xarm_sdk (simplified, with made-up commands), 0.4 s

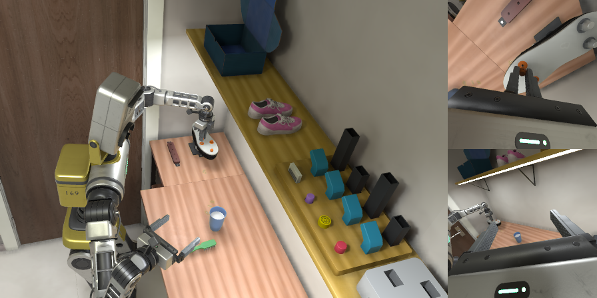R 300 -360 1300, 68 73 -7, 73 -68 2, 110. L 438 475 945, 0 0 -100, 60 80 -1, 14. Base. Camera 226 -1117 2315, 15 73 -66, 99 -8 14
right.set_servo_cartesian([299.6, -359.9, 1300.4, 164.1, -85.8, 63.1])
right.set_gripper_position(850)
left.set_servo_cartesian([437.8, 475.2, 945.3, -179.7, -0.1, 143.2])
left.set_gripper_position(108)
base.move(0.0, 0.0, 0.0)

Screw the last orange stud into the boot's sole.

right.set_servo_cartesian([299.7, -359.9, 1300.5, 164.0, -85.9, 63.3])
left.set_servo_cartesian([438.0, 475.3, 935.3, -179.7, -0.1, 143.1])
left.set_gripper_position(1)
